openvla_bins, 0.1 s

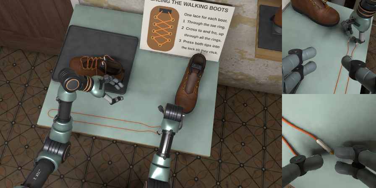R 128 161 1408, -1 36 93, 79 -57 23, 14, tips 0 -16 129, 12 15 131, -12 15 131. L -90 -8 1226, 72 19 67, 13 91 -40, 36, tips 0 27 146, 12 -26 147, -12 -26 147. Base. Camera 2144, 1 -36 -93

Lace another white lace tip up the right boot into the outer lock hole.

128 129 131 128 128 128 28 128 128 128 128 128 128 128 128 128 128 128 128 128 128 128 72 128 128 128 128 128 128 128 128 128 128 128 128
